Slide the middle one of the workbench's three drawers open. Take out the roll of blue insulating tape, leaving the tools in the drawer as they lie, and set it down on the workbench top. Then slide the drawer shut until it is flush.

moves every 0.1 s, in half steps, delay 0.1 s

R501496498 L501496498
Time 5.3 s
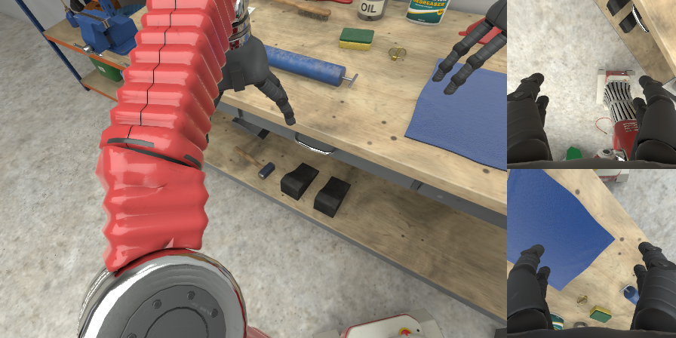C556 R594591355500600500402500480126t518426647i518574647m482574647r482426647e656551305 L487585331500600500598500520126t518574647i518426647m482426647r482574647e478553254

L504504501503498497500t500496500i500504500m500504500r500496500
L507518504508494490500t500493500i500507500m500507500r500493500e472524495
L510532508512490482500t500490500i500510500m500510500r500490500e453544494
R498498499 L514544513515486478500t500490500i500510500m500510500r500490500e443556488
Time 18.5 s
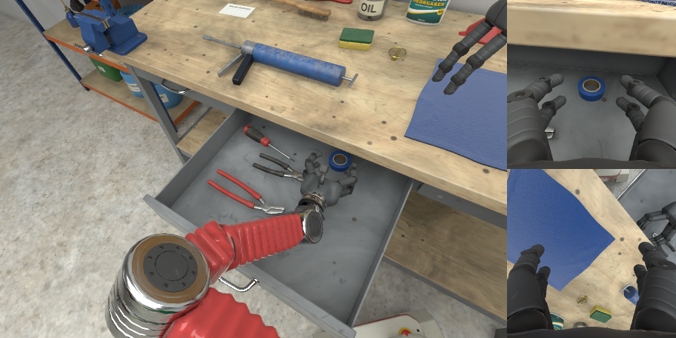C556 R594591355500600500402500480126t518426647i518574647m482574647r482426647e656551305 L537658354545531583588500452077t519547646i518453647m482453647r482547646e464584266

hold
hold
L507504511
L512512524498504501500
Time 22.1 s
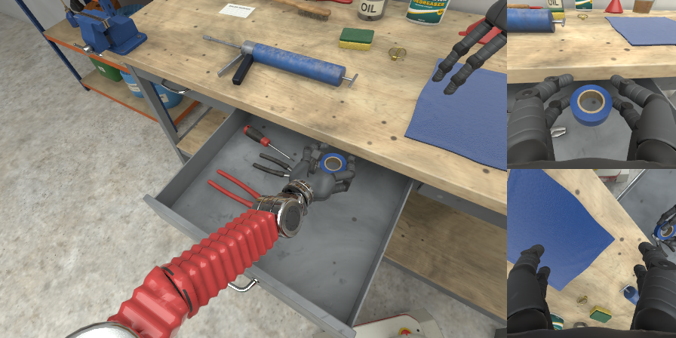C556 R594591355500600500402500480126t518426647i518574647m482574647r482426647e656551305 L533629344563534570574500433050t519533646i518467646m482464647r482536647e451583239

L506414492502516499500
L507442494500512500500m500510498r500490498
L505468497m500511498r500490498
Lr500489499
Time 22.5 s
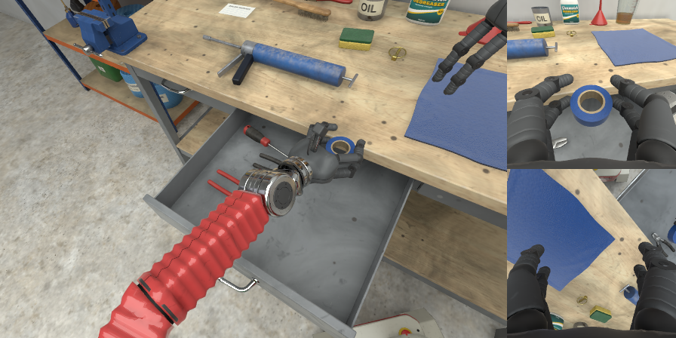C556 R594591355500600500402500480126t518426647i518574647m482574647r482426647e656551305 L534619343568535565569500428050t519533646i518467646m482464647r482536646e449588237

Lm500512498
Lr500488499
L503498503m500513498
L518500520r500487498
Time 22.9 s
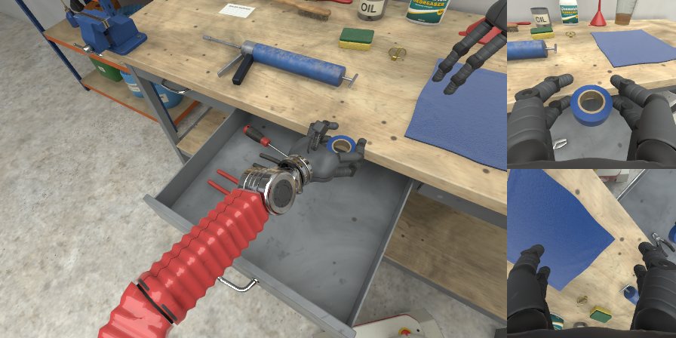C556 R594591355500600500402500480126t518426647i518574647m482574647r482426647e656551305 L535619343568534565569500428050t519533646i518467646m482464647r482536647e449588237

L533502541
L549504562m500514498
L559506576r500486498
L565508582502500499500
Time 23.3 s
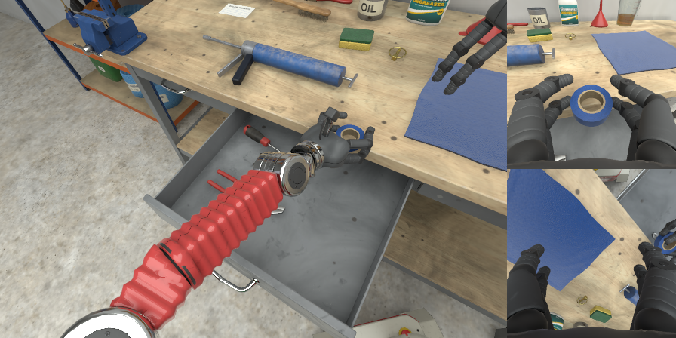C556 R594591355500600500402500480126t518426647i518574647m482574647r482426647e656551305 L544620355568535565569500428050t519533646i518467646m482464647r482536647e456583253

L561510577m500515497r500485497
L546522556
L528532534m500516497
L512528513r500484497
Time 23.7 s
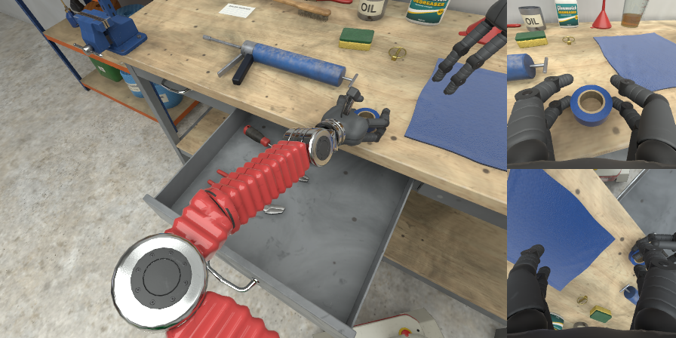C556 R594591355500600500402500480126t518426647i518574647m482574647r482426647e656551305 L554625368568534565569500428050t519533646i518467646m482464647r482536647e465584267

L503518503t500503500i500497500m500514497r500486497
L499506498t500506500i500494500m500510497r500490498
L499500498t500509500i500491500m500506498r500495499
Lt500508500i500492500m500504499r500497499
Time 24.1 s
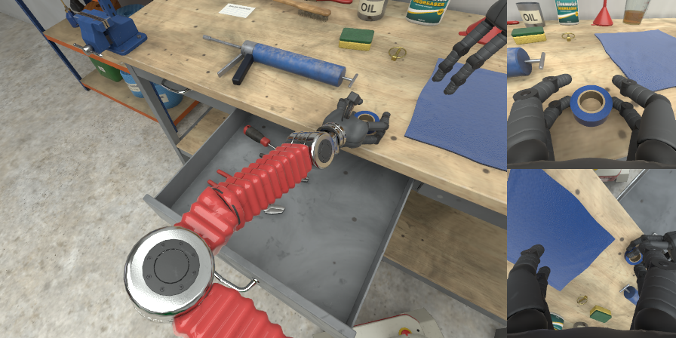C556 R594590355500600500402500480126t518426647i518574647m482574647r482426647e656551305 L555628369568534565569500428064t519540646i518460646m482464646r482536646e465586269

Lm500502499r500498499
Lm500501499r500499499
Lm500499500r500501500
hold
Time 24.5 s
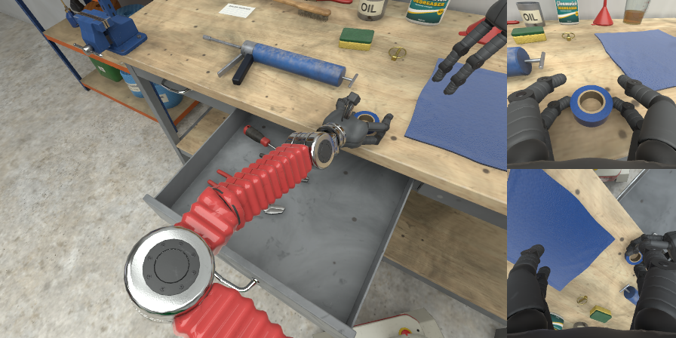C556 R594591355500600500402500480126t518426647i518574647m482574647r482426647e656551305 L555628369568534565569500428071t519544646i518457646m482463645r482537646e465586269

Lm500498501r500502500
Lm500496501r500504501
Lm500495500r500505500
Lm500496500
Lr500503500
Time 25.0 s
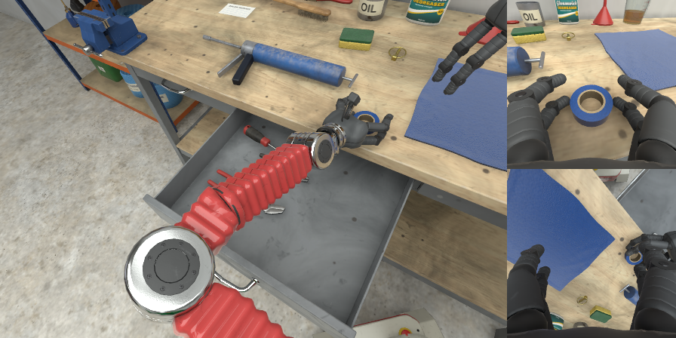C556 R594591355500600500402500480126t518426647i518574647m482574647r482426647e656551305 L555628369568534565569500428071t519544646i518457646m482458646r482542646e465586269

hold
hold
L486486485t500502500i500497500m500497500r500503500
L469476469
L447472454500498500500
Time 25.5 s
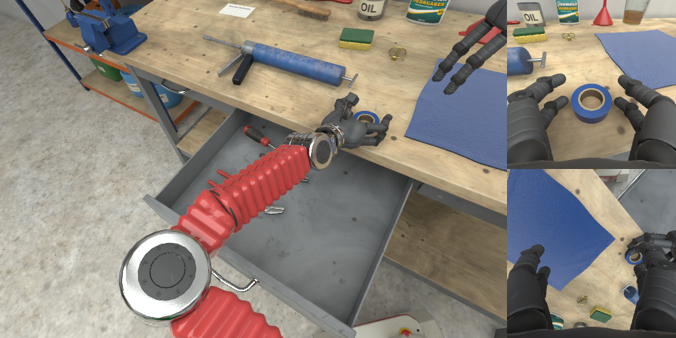C556 R594591355500600500402500480126t518426647i518574647m482574647r482426647e656551305 L551626366568534565569500428074t519545646i518455646m482455646r482545647e462585265

L431478448498496501500
L416490446498492501500
L407500446498488501500e460504409
L408506448499488502500
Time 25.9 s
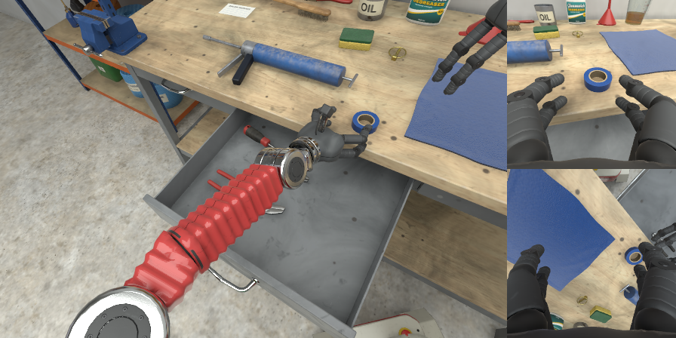C556 R594591355500600500402500480126t518426647i518574647m482574647r482426647e656551305 L534624355564534569574499432075t519545646i518454646m482455646r482546646e453586247

L410506447499488502500
L405508446498488501500
L405506446498488501500
L405506446497488503500
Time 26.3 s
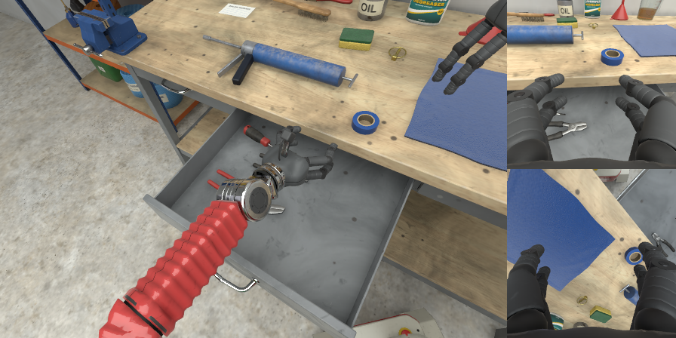C556 R594591355500600500402500480126t518426647i518574647m482574647r482426647e656551305 L514626344557535574579499439075t519545646i518454646m482455646r482546646e446593227

L406506448497488503500
L406506448498488501500
L406508448498486501500
L405508446497486503500
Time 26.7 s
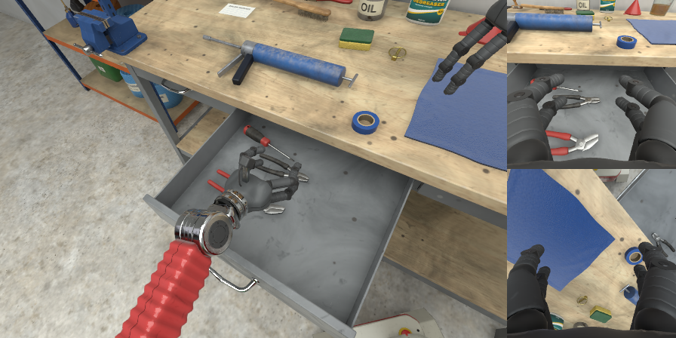C556 R594591355500600500402500480126t518426647i518574647m482574647r482426647e656551305 L491628332549537579585499448075t519545646i518454646m482455646r482546646e444612208

L406506448497488503500
L404506449498488501500
L404506449498486501500
L404504449497486503500e525562460
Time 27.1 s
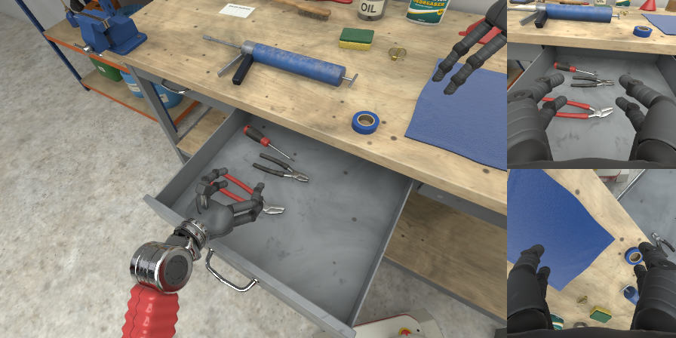C556 R594591355500600500402500480126t518426647i518574647m482574647r482426647e656551305 L473630323542538582589499455075t519545646i518454646m482455646r482546646e448636197

L401504447497486503500e522544467
L403506447497488503500e520536474
L403506447499488502500e519532477
L403506447499486502500e517524479
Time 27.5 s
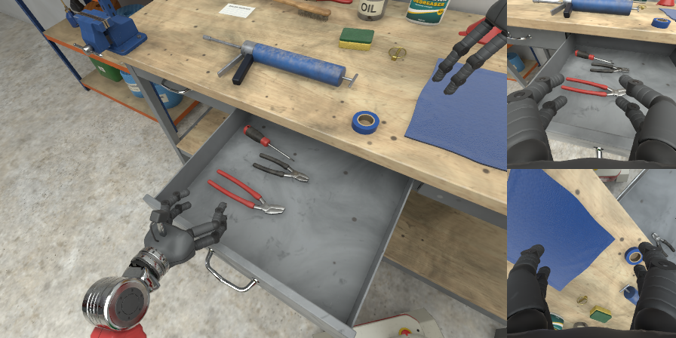C556 R594591355500600500402500480126t518426647i518574647m482574647r482426647e656552305 L450633311533540585593500464075t519545646i518454646m482455646r482546646e453645191

L406508448498486501500
L408520450498488501500
L422540456498490501500
L447566470499492502500
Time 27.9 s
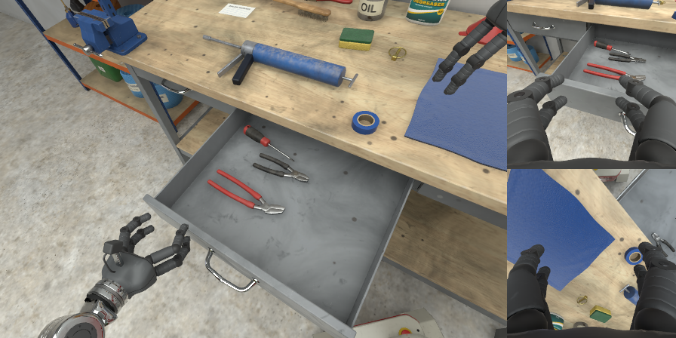C556 R594591355500600500402500480126t518426647i518574647m482574647r482426647e656551305 L433638302527541587596499471075t519545646i518454646m482455646r482546646e457650188

L471590483
L490602492e527536485
L499596498
L512562515
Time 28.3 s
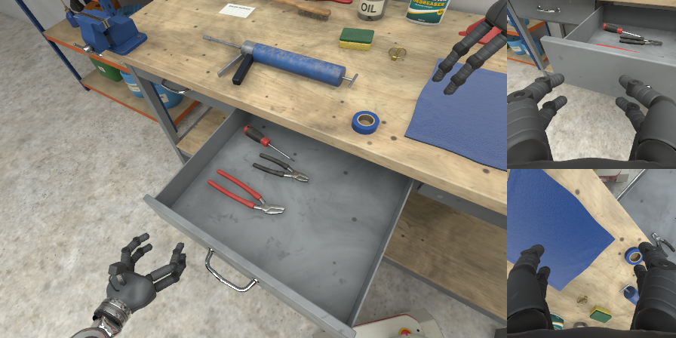C556 R594591355500600500402500480126t518426647i518574647m482574647r482426647e656551305 L429659300525542587596500473075t519545646i518454646m482455646r482546646e462657185

L524520537
L537496556500502500500
L546496566500506500500
L555498583502508499500t500502501
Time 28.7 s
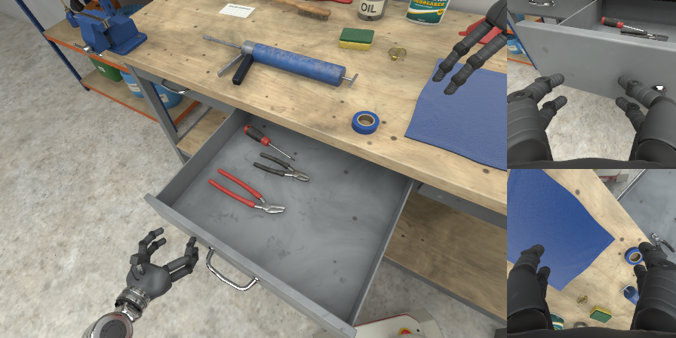C556 R594590354500600500402500480126t518426647i518574647m482574647r482426647e656551305 L436661309527541587595500470072t518542645i518454646m482455646r482546646e460657190

L561498598502508499500t501505501
L563498599502508499500
L562498595502510499500t501506501
L564496595504510499500t501507501
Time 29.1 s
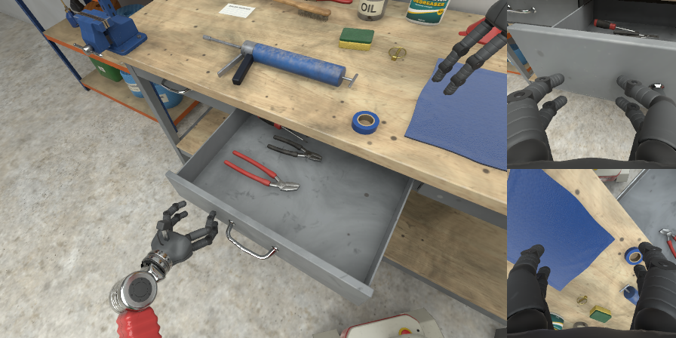C556 R594590354500600500402500480126t518426647i518574647m482574647r482426647e656551305 L448662329535539585592500462071t518541646i518454646m482455646r482546646e454654203

L564496595504510499500t501509502
L564496595502510499500t501510502
L566496596502510499500
L566498594503508497500t501512501
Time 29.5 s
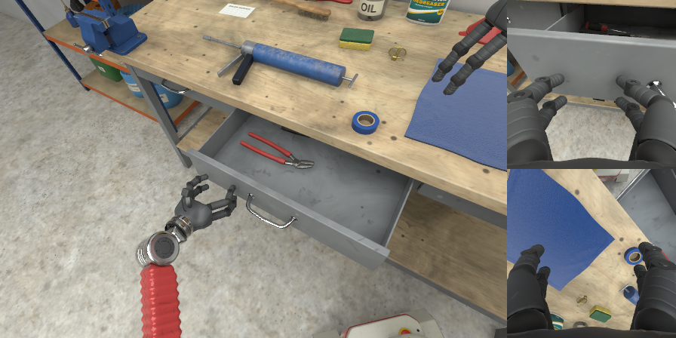C556 R594590355500600500402500480126t518426647i518574647m482574647r482426647e656551305 L460662348543537582589500454071t518541647i518454646m482455646r482546646e454655221

L568498594503508497500
L570496593502510499500t502513500
L570496593502510499500
L570496595502508499500t502512499
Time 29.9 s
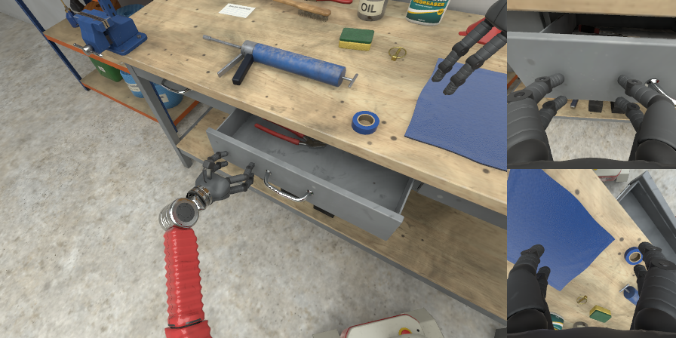C556 R594590355500600500402500480126t518426647i518574647m482574647r482426647e656551305 L474662369551534579584500446076t519546647i518454646m482455646r482546646e460659241

L570496593
L569494591501500502500t500505500i500502501m500501500r500498500
L564494587t499492500i500508501m500507500r500493500
L562494585t499486500i500514500m500512499r500487499
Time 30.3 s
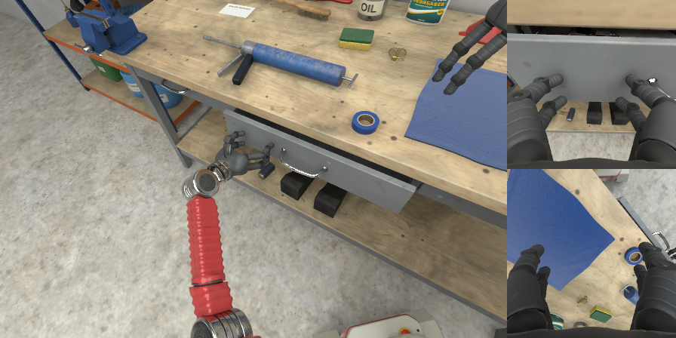C556 R594590354500600500402500480126t518426647i518574647m482574647r482426647e656551305 L484662384551534579584500445084t519554646i518454646m482456646r482544646e468659259

L560494579t499484500i500516500m500513499r500487499
L550494564t500488500i500512501m500506500r500494500
L540496550t500494500i500504501m500498501r500502501
L528496534t500499500i500499501m500494501r500506501
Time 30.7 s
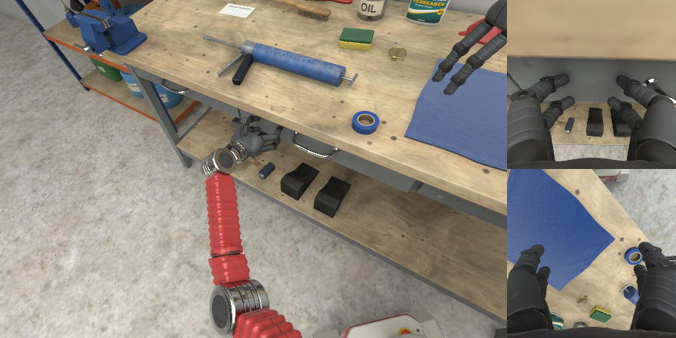C556 R594591355500600500402500480126t518426647i518574647m482574647r482426647e656551305 L493661397551534579584500445062t518540646i518462646m482466646r482534646e476657271

L520496522t500503500i500497500m500493500r500507500
L522496519i500496501m500494500r500506500
L523496519500502500500t500503501i500494501r500505500
Lm500497500
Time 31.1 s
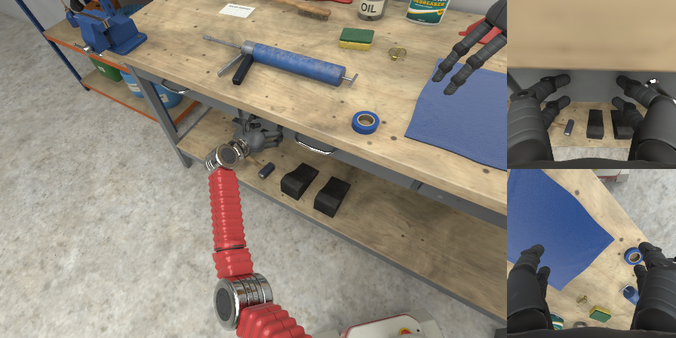C556 R594590354500600500402500480126t518426647i518574647m482574647r482426647e656551305 L493662398552534579584500445063t518542646i518463645m482459646r482541647e477656273

Li500493502m500497500r500502500
L521496515t500503501r500502500
L513492501t500510503i500486504m500491502r500509502
L500488484t500523503i500474504m500479502r500521502
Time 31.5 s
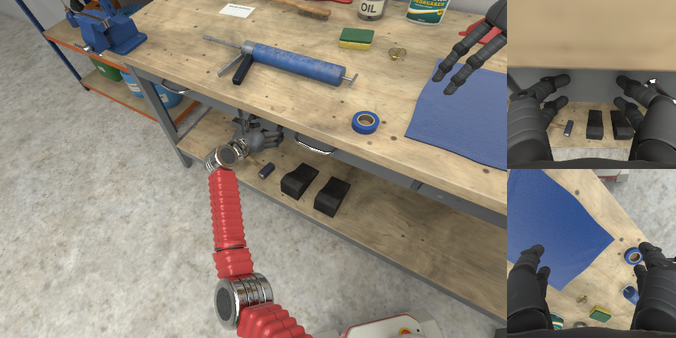C556 R594591355500600500402500480126t518426647i518574647m482574647r482426647e656551305 L494661397552534578583500445072t518548648i518459647m482452648r482548648e477657272

L479484458t500529500i500471502m500473500r500527500e465502462
L459482436i500473498m500478498r500522498
L452482426t501511498
L457480429
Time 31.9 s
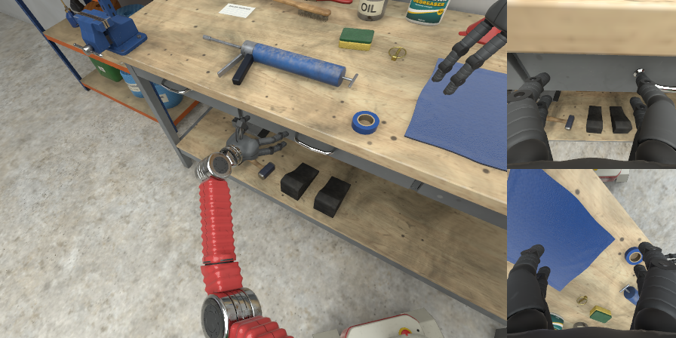C556 R594590355500600500402500480126t518426647i518574647m482574647r482426647e656551305 L487659387552534579584500445126t518573647i518428647m482427647r482573647e469658261

L464484441
L475488459
L488492478
L498496492
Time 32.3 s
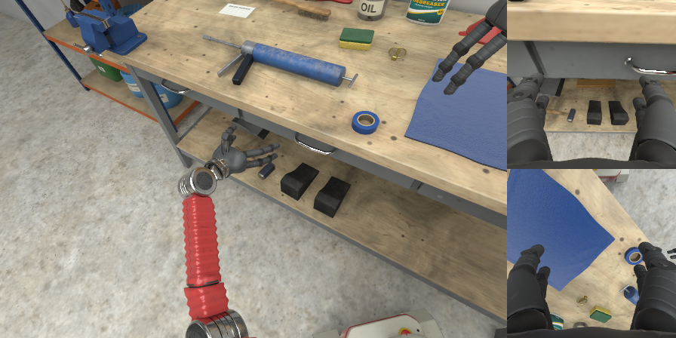C556 R594591355500600500402500480126t518426647i518574647m482574647r482426647e656551305 L481657378552534578583500445126t519574647i518426647m482426647r482574647e464658253

hold
hold
hold
hold
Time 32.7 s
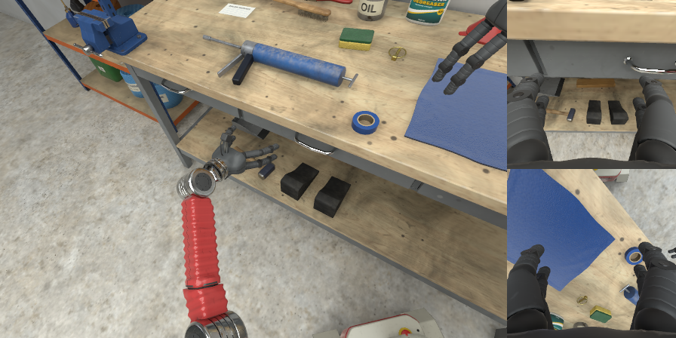C556 R594591355500600500402500480126t518426647i518574647m482574647r482426647e656551305 L481657378552534578583500445126t519574647i518426647m482426647r482574647e464658253

hold
hold
hold
hold
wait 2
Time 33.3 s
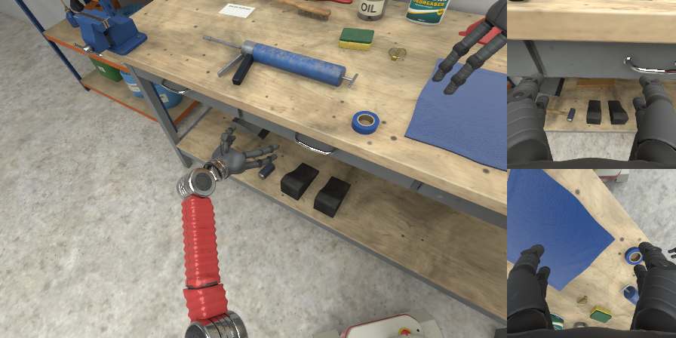C556 R594591355500600500402500480126t518426647i518574647m482574647r482426647e656551305 L481657378552534578583500445126t519574647i518426647m482426647r482574647e464658253

hold
hold
hold
hold
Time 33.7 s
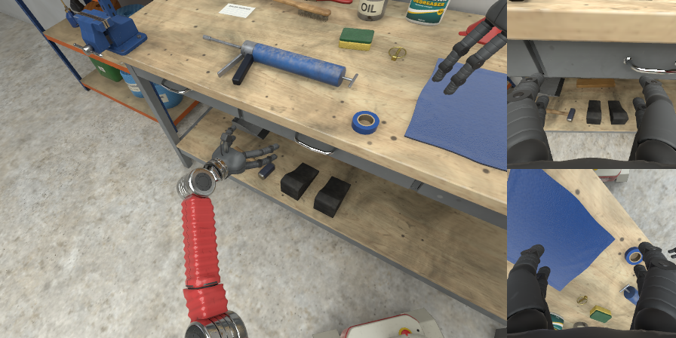C556 R594591355500600500402500480126t518426647i518574647m482574647r482426647e656551305 L481657378552534578583500445126t519574647i518426647m482426647r482574647e464658253

hold
hold
hold
hold
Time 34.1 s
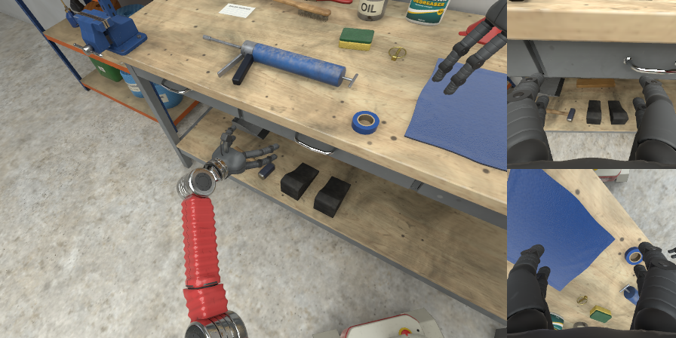C556 R594591355500600500402500480126t518426647i518574647m482574647r482426647e656551305 L481657378552534578583500445126t519574647i518426647m482426647r482574647e464658253

done
